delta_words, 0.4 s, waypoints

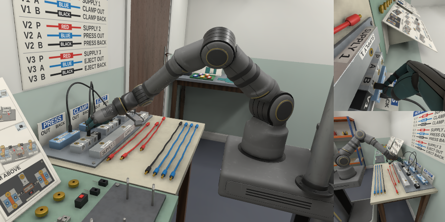R -243 339 783, -64 70 32, -58 -17 -80, 0, tips 9 33 104, 13 49 106, 5 37 55. Base. Camera 402, 2 31 95, 100 -7 0

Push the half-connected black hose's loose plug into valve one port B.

R up 4 away 2 tipright 1t505517493i504476490m500501499 B500500500
